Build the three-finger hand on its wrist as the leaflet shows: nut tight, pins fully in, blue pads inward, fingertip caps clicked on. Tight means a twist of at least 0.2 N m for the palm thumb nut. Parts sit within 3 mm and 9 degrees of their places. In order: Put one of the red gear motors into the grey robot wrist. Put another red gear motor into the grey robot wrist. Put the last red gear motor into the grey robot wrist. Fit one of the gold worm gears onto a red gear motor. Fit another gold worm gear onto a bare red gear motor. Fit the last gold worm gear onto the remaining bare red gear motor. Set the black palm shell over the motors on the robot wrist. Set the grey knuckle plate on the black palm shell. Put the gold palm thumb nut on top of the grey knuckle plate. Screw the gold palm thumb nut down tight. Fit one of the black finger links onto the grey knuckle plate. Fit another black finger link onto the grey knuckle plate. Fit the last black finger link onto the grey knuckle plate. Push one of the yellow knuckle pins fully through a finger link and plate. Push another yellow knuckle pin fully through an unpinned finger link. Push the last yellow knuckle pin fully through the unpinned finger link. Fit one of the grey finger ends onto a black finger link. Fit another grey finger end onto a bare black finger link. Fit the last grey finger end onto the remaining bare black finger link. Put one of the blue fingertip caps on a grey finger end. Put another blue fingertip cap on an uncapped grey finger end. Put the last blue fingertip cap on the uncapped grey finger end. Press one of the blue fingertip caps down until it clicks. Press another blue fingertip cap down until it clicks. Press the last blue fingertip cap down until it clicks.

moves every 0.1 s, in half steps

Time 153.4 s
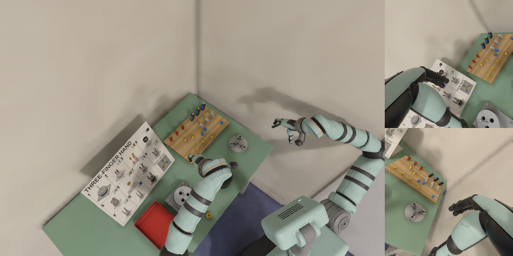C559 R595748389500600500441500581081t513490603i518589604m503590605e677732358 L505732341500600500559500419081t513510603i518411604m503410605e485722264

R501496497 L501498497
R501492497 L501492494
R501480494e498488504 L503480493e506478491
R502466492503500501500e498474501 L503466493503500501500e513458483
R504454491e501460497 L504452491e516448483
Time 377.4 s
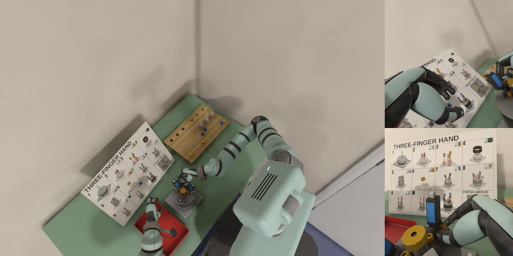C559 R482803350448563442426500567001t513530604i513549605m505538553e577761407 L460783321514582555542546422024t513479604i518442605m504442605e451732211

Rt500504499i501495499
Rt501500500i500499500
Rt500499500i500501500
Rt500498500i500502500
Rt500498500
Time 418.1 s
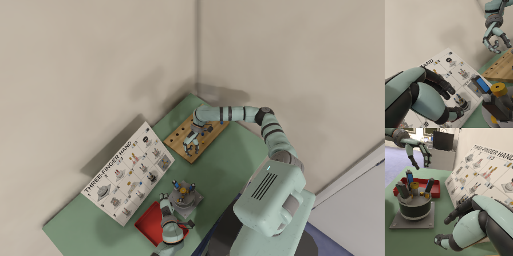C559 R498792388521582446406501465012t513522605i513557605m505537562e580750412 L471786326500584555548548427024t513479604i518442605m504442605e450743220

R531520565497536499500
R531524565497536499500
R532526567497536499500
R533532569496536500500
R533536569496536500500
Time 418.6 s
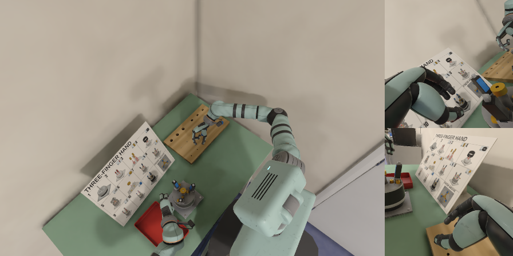C559 R506800407501579439400500499012t513522605i513557605m505537562e595751411 L471786326500584555548548427024t513479604i518442605m504442605e450743220

R530540564498534501500
R528546556498530501500
R520546539500518500500
R512540523e492518495
R505532508500502500500
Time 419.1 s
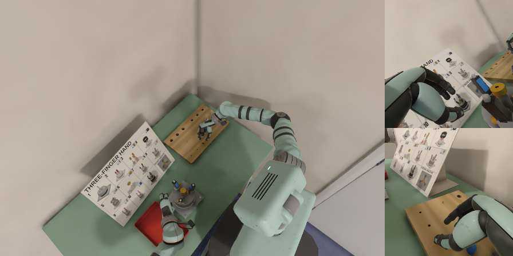C559 R511812419489579439401500517012t513522605i513557605m505537562e599756409 L471786326500584554548548427024t513479604i518442605m504442605e450743220

R501520502
R501510497
R502504496
hold
hold
hold
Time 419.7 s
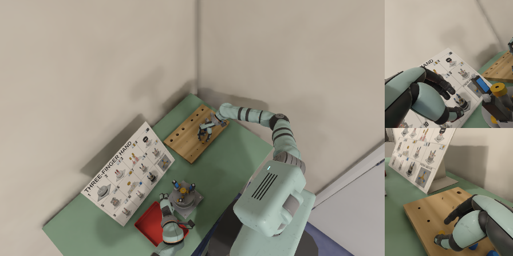C559 R511815419489579439402500517012t513522605i513557605m505537562e599758408 L471786326500584554548548427024t513479604i518442605m504442605e450743220

R499496498
hold
R500500496
R500506496
R500510496503500501500
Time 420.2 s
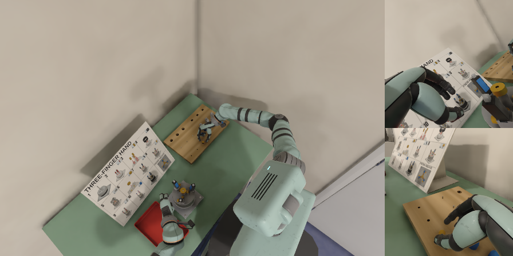C559 R511816419489579439402500517012t513522605i513557605m505537562e598759408 L471786326500584554548548427024t513479604i518442605m504442605e450743220

R499512494t500502500
R500512496t500504499i500498500
R501508497t500508498i500494499m500500499
R502504499t500501500i500498500m499500500
Rt500502500i500498500
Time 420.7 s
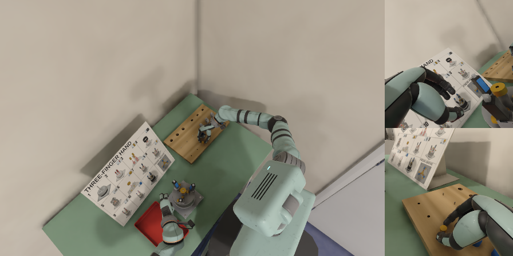C559 R511820419489579440402499517006t513526604i513554605m505536562e597761407 L471786326500584554548548427024t513479604i518442605m504442605e450743220

R501498497t500497501i499501501m500500501
Rt500499500
Rt500504500i500495500
Ri501493500
Ri501493499
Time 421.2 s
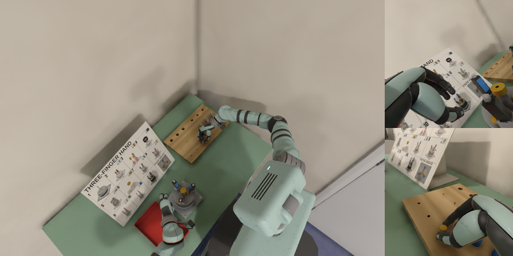C559 R511820419489579440402499517002t513528604i513550606m505536563e597761407 L471786326500584554548548427024t513479604i518442605m504442605e450743220

Rt500501500
Rt501504499i501495498m500500499
Rt501509497i501492497m500500497
Rt501512496i501490496
Rm500500497
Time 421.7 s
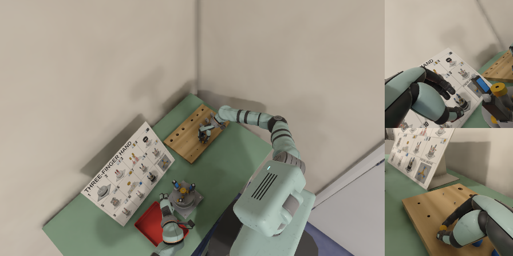C559 R511820419489579440402499517001t513529604i513548605m505537560e597761407 L471786326500584554548548427024t513479604i518442605m504442605e450743220

Ri502490497m500500497
hold
Rm500500497
hold
hold
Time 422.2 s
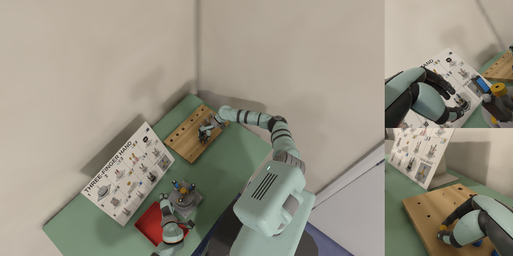C559 R511820419489579440402499517001t512530604i514549606m505537556e597761407 L471786326500584554548548427024t513479604i518442605m504442605e450743220

Rt502510497i501489496m500500498
R501496497
R500496496
R500496496m500501498
hold
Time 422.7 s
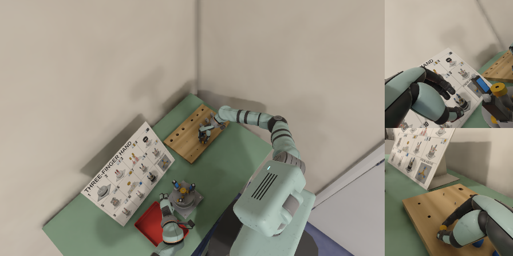C559 R511820418489579440402499517001t513529604i513549606m505538554e597761407 L471786326500584554548548427024t513479604i518442605m504442605e450743220

hold
R499492498
R501488497
R501484497
R501480497
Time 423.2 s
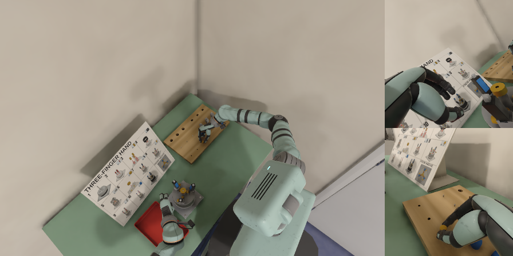C559 R511817418489579440402500517001t513529604i513549606m505538553e598760407 L471786326500584554548548427024t513479604i518442605m504442605e450743220

R501474497
R501470497
R501468497
R502468499
R502472499
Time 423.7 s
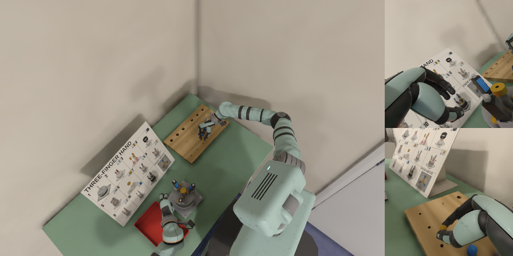C559 R511810418489579440402499517001t513529604i513549606m505538553e600756409 L471786326500584554548548427024t513479604i518442605m504442605e450743220

R501478497
hold
hold
hold
B496501500
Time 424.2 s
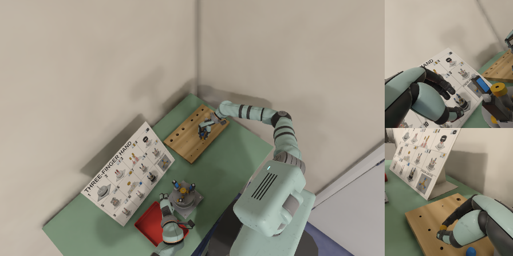C559 R511808418489579440402499517001t513529604i513549606m505538553e600754409 L471786326500584554548548427024t513479604i518442605m504442605e450743220

B484502500
R504492495500500500500 B470504500
R511488491 B463505500
B467505500
B479503500
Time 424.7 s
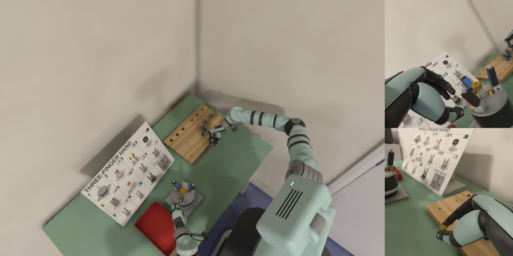C559 R525807406488579440402499517001t513529604i513549606m505538553e612754400 L486785314499583555548549427024t513479604i518442605m504442605e461743211

hold
hold
hold
hold
hold
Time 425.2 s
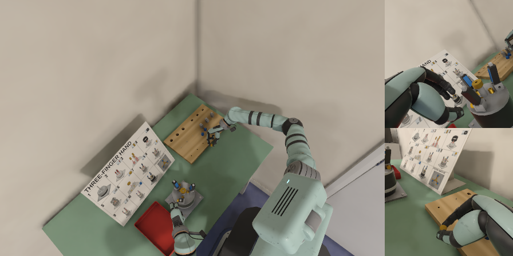C559 R522809408489579439402500517001t513529604i513549606m505538553e613754399 L483786316500584554549547427024t513479604i518442605m504442605e462743210

L511492488503500501500
hold
hold
hold
hold
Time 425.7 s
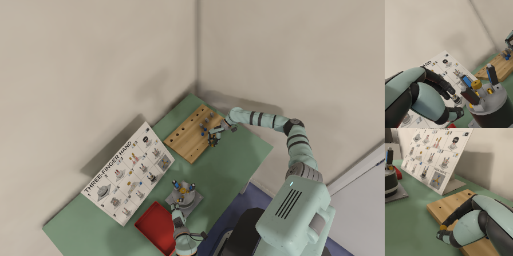C559 R523809408489579440402500517001t513529604i513549606m505538553e613754399 L484786316500584555549548427024t513479604i518442605m504442605e462743210

R501488494 L504498491501500502500
R503478489 L505500485501498506500
R500470481506498499500 L503502482504496510500
R495464473511496498500 L501504478504494514500
R490456461518494498500 L500506474505492520500
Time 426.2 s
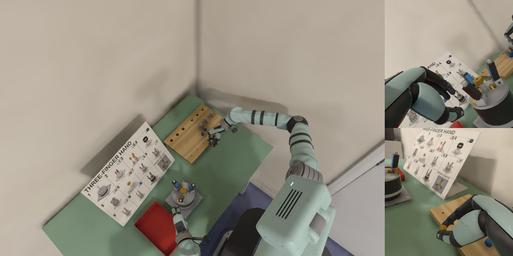C559 R522802403491583445401500515001t513529604i513549606m505538553e615750400 L484787312490582557546554430024t513479604i518442605m504442605e464746207

R485452450524492497500 L503508470508490524500
R484450440528490496500 L504508469509488525500
R485450434531488497500 L504508469508490524500e518532484
R485454434534488498500 L502508473505492520500e515522486
R485460434534488498500 L503506479503494517500e513518490
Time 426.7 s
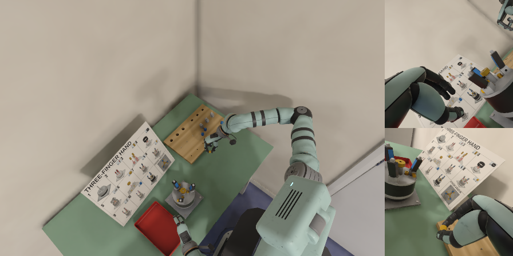C559 R518790388498596471400500505001t513529604i513549606m505538553e615736402 L484790304468574560539568438024t513479604i518442605m504442605e469755201

R485464434532488499500 L502504485502496511500
R483466435532488499500 L502502487501496506500
R483468435532488499500 L502500492
R485472434533488501500 L501498494
R485474434534488502500
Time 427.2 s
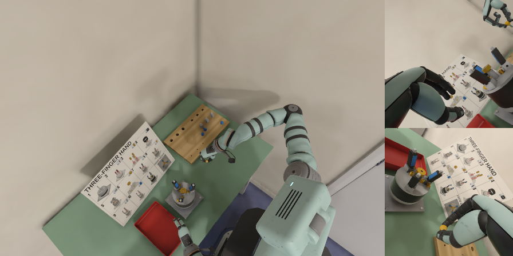C559 R513782371500600503400500494001t513529604i513549606m505538553e604735404 L484790302464572560538570439024t513479604i518442605m504442605e471757199

R485476434533488503500
R485480434533488503500
R485484434533488503500
R485488434533488503500
R486492431534488505500
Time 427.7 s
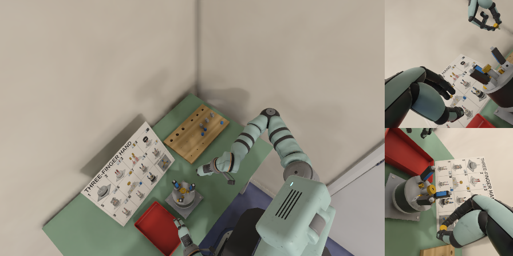C559 R508778354494594534402500482001t513529604i513549606m505538553e582739403 L483790302464572560538570439024t513479604i518442605m504442605e471757199

R484498430535488507500
R484506430533488508500
R484516432533488508500
R483528435533488508500
R486546443531490509500
